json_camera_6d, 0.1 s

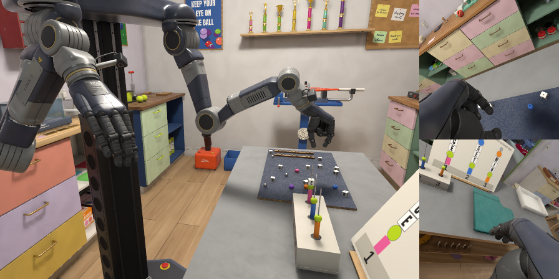R -186 21 527, 2 96 28, 75 17 -64, 96, tips 15 -12 123, 21 106 124, 4 106 125, -13 107 122, -28 104 102. L 362 13 888, 2 96 27, -99 5 -11, 12, tips 15 -28 125, 15 -66 126, 7 -44 74, -10 -40 66, -21 -39 59. Base. Camera 412, -2 -96 -28
{"right": {"position": [-0.186, 0.021, 0.527], "rotation": [0.658, -0.220, 0.720, 0.752, 0.171, -0.636], "gripper": 0.096, "thumb": [0.015, -0.012, 0.123], "index": [0.021, 0.106, 0.124], "middle": [0.004, 0.106, 0.125], "ring": [-0.013, 0.107, 0.122], "little": [-0.028, 0.104, 0.102]}, "left": {"position": [0.362, 0.013, 0.888], "rotation": [0.123, 0.267, -0.956, -0.992, 0.048, -0.114], "gripper": 0.012, "thumb": [0.015, -0.028, 0.125], "index": [0.015, -0.066, 0.126], "middle": [0.007, -0.044, 0.074], "ring": [-0.010, -0.040, 0.066], "little": [-0.021, -0.039, 0.059]}, "base": [0.000, 0.000, 0.000]}

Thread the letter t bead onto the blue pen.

{"right": {"position": [-0.185, 0.021, 0.527], "rotation": [0.658, -0.220, 0.720, 0.752, 0.172, -0.636], "gripper": 0.096, "thumb": [0.015, -0.012, 0.123], "index": [0.021, 0.106, 0.124], "middle": [0.004, 0.106, 0.125], "ring": [-0.013, 0.107, 0.122], "little": [-0.028, 0.104, 0.102]}, "left": {"position": [0.383, 0.021, 0.935], "rotation": [0.226, 0.263, -0.938, -0.974, 0.083, -0.211], "gripper": 0.013, "thumb": [0.015, -0.027, 0.125], "index": [0.015, -0.066, 0.126], "middle": [0.007, -0.044, 0.074], "ring": [-0.010, -0.040, 0.065], "little": [-0.021, -0.039, 0.059]}, "base": [0.000, 0.000, 0.000]}
